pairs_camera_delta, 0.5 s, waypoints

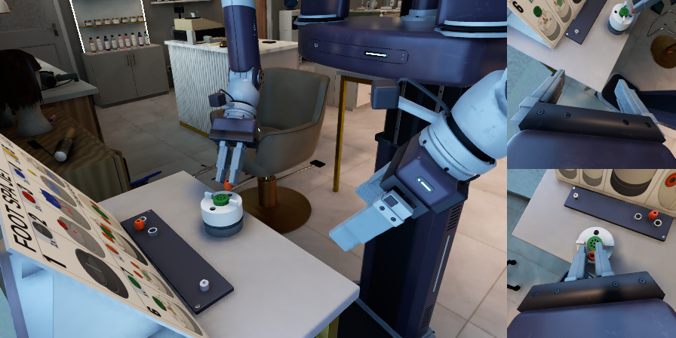R -53 18 683, -17 97 -20, -95 -11 28, 17. L 130 54 419, -50 56 66, 51 -43 74, 94. Base. Camera 1281, -5 -89 -46

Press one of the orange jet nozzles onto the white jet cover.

R: position x=+0 y=+9 z=+5 rotation rx=+0.1 ry=+0.2 rz=+0.0 grip=-10 | L: position x=+0 y=+0 z=+0 | base forward=+0 left=+0 turn_left=+0.0
